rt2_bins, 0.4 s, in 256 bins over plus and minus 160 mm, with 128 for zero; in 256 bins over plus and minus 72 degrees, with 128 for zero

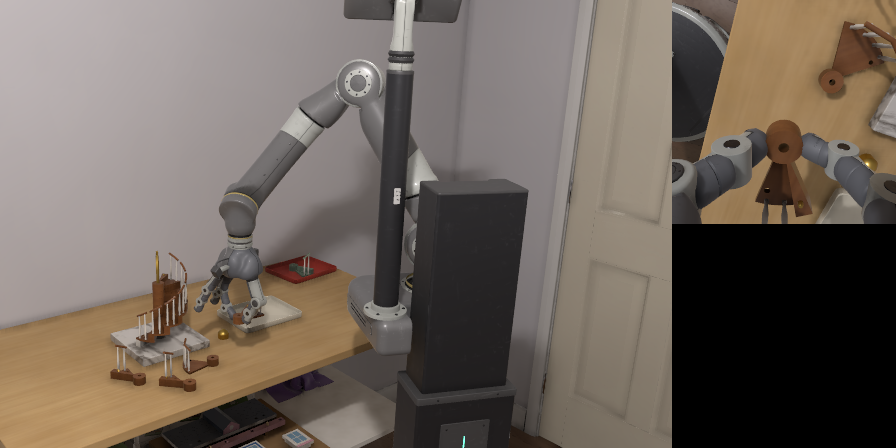R 269 413 147, 1 1 -100, 73 68 1, 21, tips 0 -23 175, 30 104 172, 0 21 177, -30 104 172. Base. Camera -1366 643 873, 92 -26 -29, -26 -96 4

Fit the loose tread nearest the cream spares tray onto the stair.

0 155 180 194 129 128 163 245 128 128 128 128 127 128 128 128 128 128 127 128 128 128 128
